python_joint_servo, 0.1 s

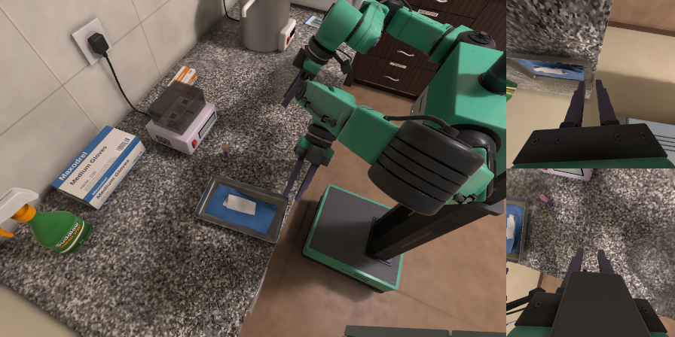R joints 91 26 -74 115 78 -90 78, 464 43 972, 34 23 -91, 20 -96 -17, 28. L joints -35 140 36 121 -87 97 -18, 346 290 918, 7 70 -71, -97 -12 -21, 20. Torso joints 653. Camera 323 575 1485, 22 -47 -86, -91 -42 0
right.servo_j([1.597, 0.445, -1.295, 2.009, 1.370, -1.574, 1.369])
right.gripper.move(0.028)
left.servo_j([-0.613, 2.448, 0.620, 2.120, -1.526, 1.700, -0.322])
left.gripper.move(0.020)
torso.move(0.653)

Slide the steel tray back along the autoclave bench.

right.servo_j([1.596, 0.446, -1.295, 2.010, 1.369, -1.573, 1.369])
left.servo_j([-0.638, 2.448, 0.642, 2.124, -1.532, 1.722, -0.326])
